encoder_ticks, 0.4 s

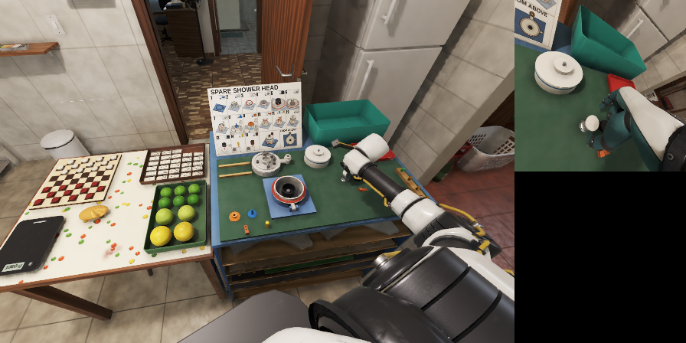R joints -2 56 80 28 -56 52, 399 -652 80, 0 0 -100, 65 -76 0, 39, tips 15 10 125, 15 84 126, 6 44 74, -10 40 66, -21 39 60. Torso joints 439. Base. Camera 61 -45 701, 59 -33 -73, -48 -87 0
2022,2686,2961,2366,1407,2641,39,15,10,125,15,84,126,6,44,74,-10,40,66,-21,39,60,439,0,0,2048

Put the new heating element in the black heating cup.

2030,2671,2946,2356,1414,2632,33,15,14,125,15,80,126,6,44,74,-10,40,66,-21,39,60,439,0,0,2048
